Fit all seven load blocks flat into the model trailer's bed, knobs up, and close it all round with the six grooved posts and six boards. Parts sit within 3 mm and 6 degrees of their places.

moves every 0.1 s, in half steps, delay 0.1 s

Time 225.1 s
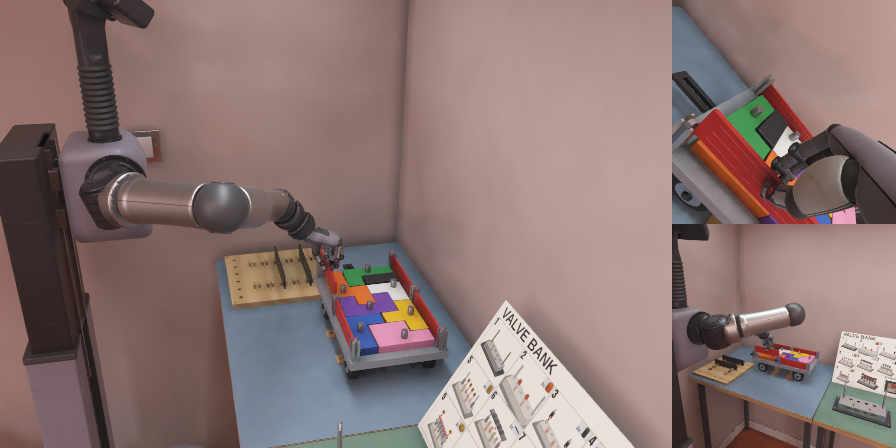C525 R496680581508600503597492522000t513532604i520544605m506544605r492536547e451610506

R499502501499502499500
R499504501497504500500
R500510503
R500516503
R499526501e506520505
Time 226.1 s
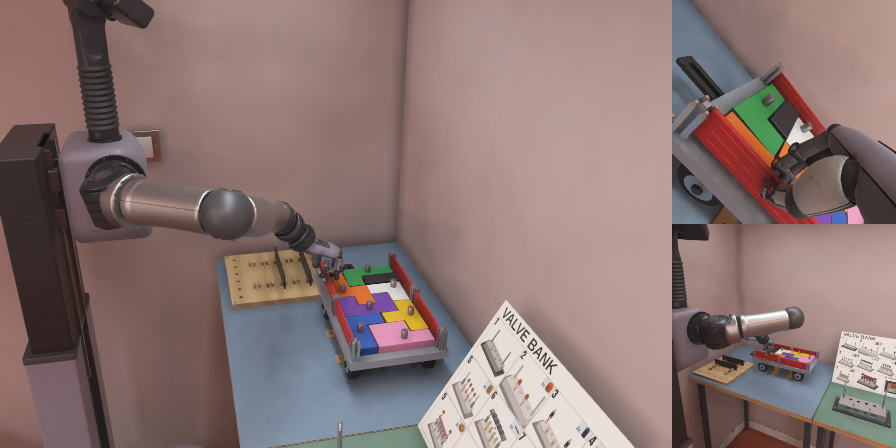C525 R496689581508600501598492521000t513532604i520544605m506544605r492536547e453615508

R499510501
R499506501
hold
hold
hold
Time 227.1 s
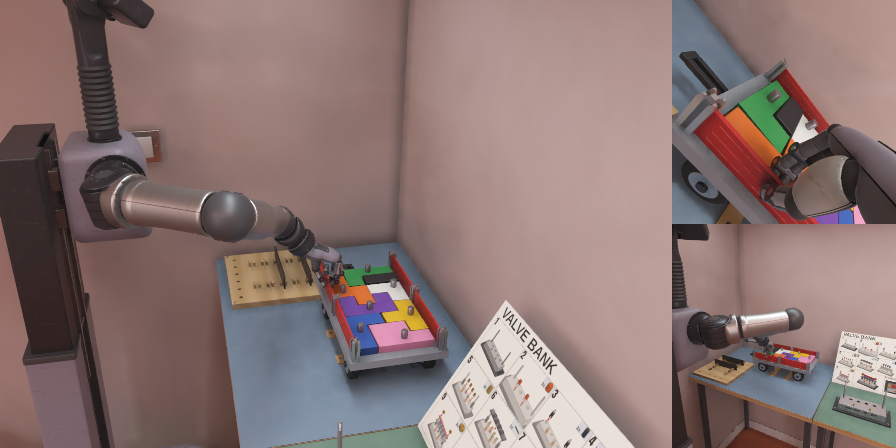C525 R496690581508600501598492521003t513530605i520546605m506546605r492536547e454616509

R500472503t500493500i500509500m500509500r500499502
R500452503t500495500r500499504
R496438507r500499504
R483444528r500499505
R468462552499500501500r500499504
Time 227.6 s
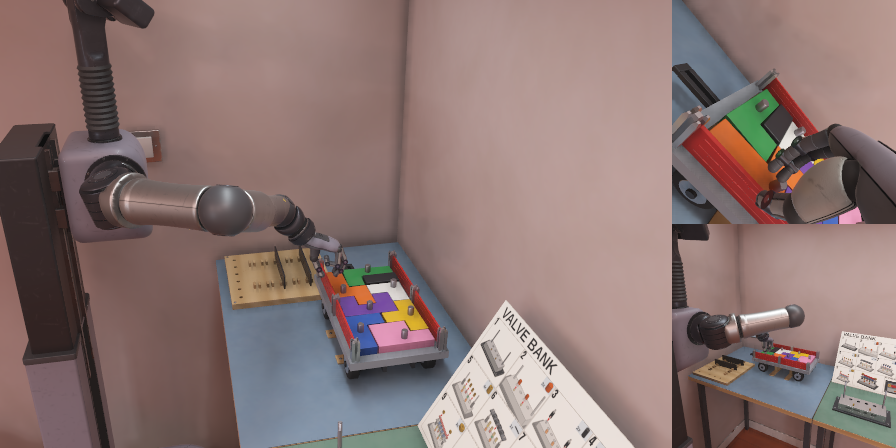C525 R496681582508600501598492521018t513524605i520554605m506555605r492535552e452611508

R454486582499500504500r500499503
R444500601r500500502e539500585
R439512610499500504500
R436518610499498504500
R436522610
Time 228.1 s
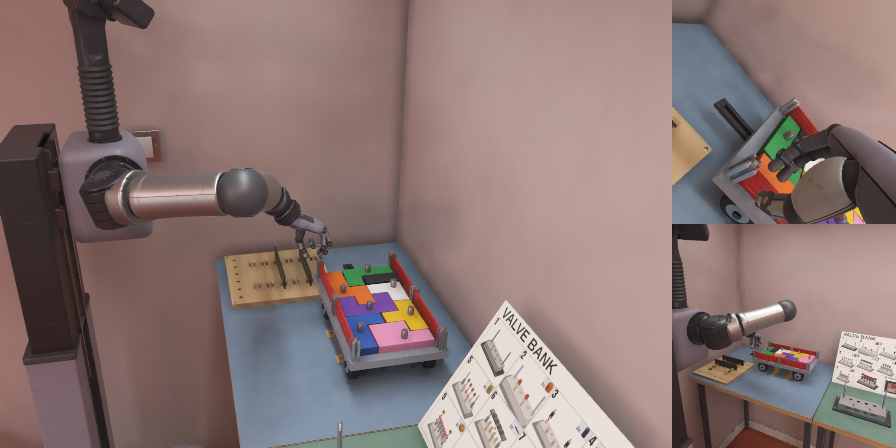C525 R485681602505600500598495521018t513524605i520555606m506555605r492534555e460610526

R436528610500500506500e522524618
R436532610e514532617
R438540609500500506500e506538614
R439548604e497540612
R443556597500498503500e489548609
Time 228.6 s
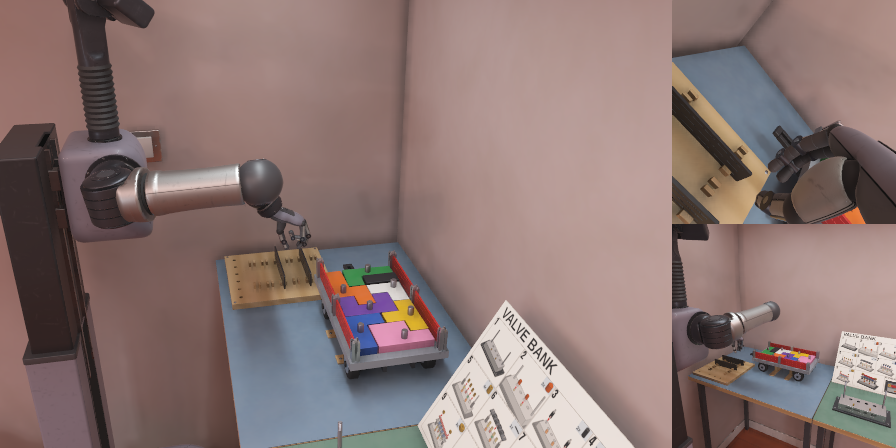C525 R471688625502600500598498521018t513524605i520555606m506555605r492534555e463617551

R451560583e485550593
R463562564500500503500e483550571
R476554541
R487540520
R495522506
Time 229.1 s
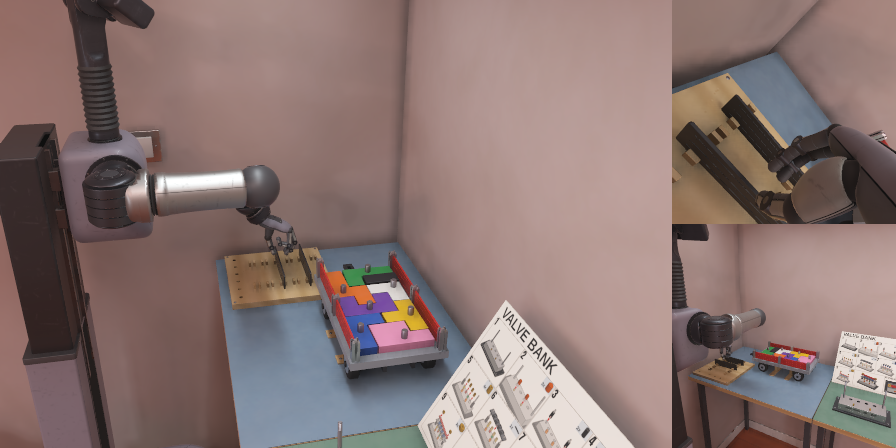C525 R464701638500600500598500521018t513524605i520555606m506555605r492534555e460626566

hold
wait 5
R499500499
hold
hold
R500512500
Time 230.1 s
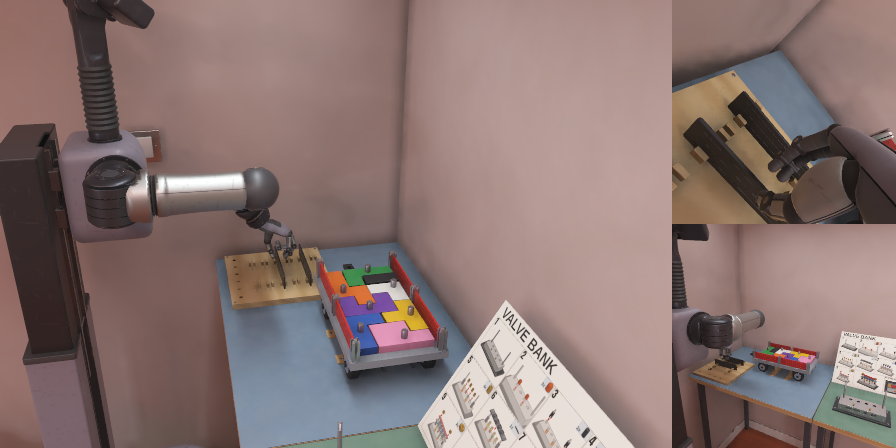C525 R464702638500600500598500521018t513524605i520555606m506555605r492534555e459627566

R500522500t500503500i500497500m499497500
R500530500t500505499i500497499m499498499
R500528500500498500500t500502500i500498500m500498500
R500520500t500504499i500498499m500498499
R500512500t500499500i500501500m500501500
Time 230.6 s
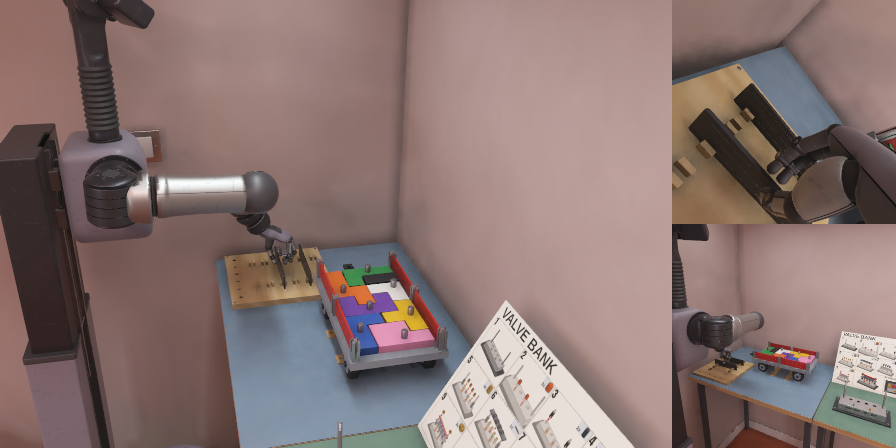C525 R464707638500600500598500522012t513527604i520552605m505552605r492534555e459629567

R497506500t500499500i500500501m500500501
Ri500501501m500500501
hold
Rt500503501i500494500m500495500
Rm500494500
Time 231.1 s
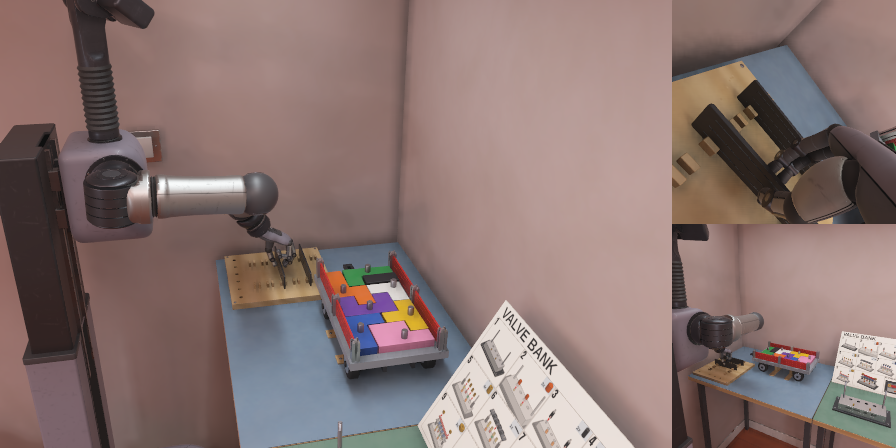C525 R464708638500600500598500522011t513527604i520551606m505551606r492534555e459630567

Rt500505500i500493499m500494499
Rt500506499i500493499m500494499
R500496500t500506500m500495500
R500486500t500502499i499499499m500500499
R499468499500502500500t500507497i499498498m500499498r500500499
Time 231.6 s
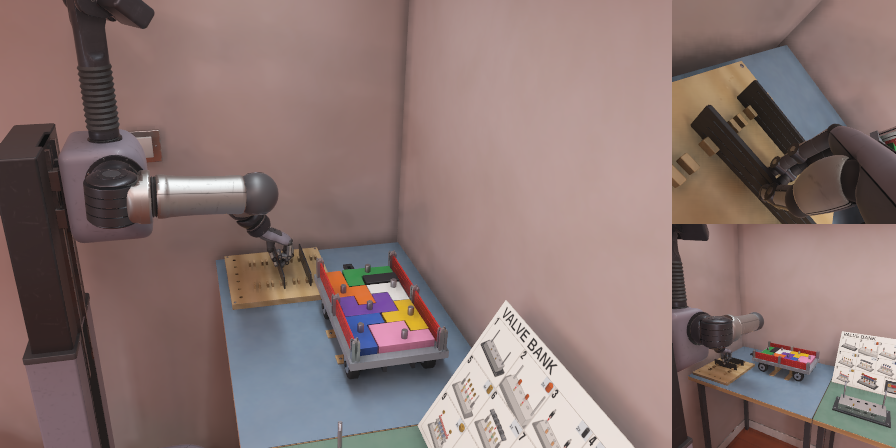C525 R464708638500600500598500522001t513530605i520544606m505545606r492534555e459629567

R504442490500504500500t501512495i498496498m500497497r500500497e508472483
R513420477500510500500i499495498m500495498e513456468
R528408452500518497500i499494498m499495498e515448448
R540408431500528497500r500500498e516446433
R550418413500534497500r500500498e514450420
